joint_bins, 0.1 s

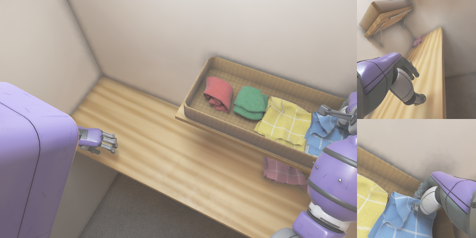R joints 78 37 -15 66 34 -84 4, 638 -408 1142, 7 -1 -100, 99 -14 7, 0, tips 15 43 122, 21 57 125, 4 57 124, -13 53 122. L joints 9 31 8 106 79 -76 -63, 375 220 888, 12 -25 -96, -43 86 -27, 46, tips 15 -16 124, 21 -77 125, 4 -78 125, -13 -78 122. Torso joints 505. Base. Camera 183 -213 1748, 42 26 -87, 44 -90 -5

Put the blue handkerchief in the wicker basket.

137 125 124 116 123 122 131 0 128 128 128 128 128 128 128 128 128 128 128 128 128 128 128 128 128 128 128 124 128 128 128 128 128 128 128 128 128 128 128 128 128 128 128 128
